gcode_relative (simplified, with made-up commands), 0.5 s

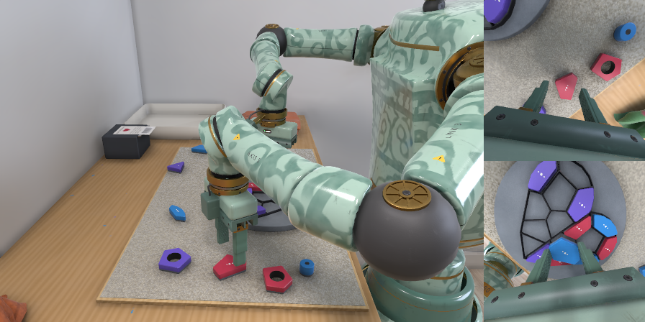R 401 -20 77, 0 1 -100, 92 -38 0, 50. L 475 247 55, -1 0 -100, -50 87 0, 57. Base. Camera 427 756 454, 5 -91 -41, -100 -5 -1

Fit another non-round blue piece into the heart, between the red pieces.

T1 G91 G1 X-2.0 Y0.1 Z-4.2 A-0.1 B-0.1 C1.2 S39.6
T2 G91 G1 X0.4 Y1.1 Z-5.2 A-0.1 B0.1 C0.3 S57.2
